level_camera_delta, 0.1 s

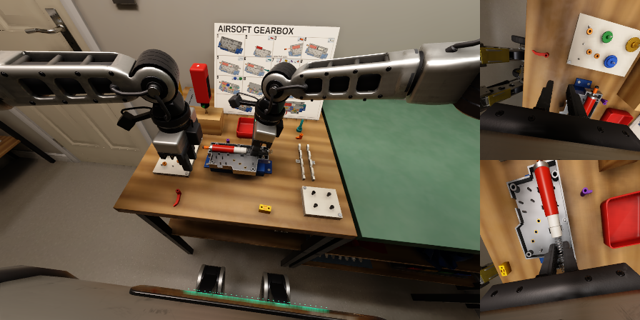R 43 379 336, -18 98 2, 11 0 99, 13. L -125 336 260, 0 100 0, 12 0 99, 26. Base. Head 6 52. Camera 438, 0 79 62, 100 0 0

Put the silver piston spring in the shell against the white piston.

R495502500501500506496 L500500500 B500500500
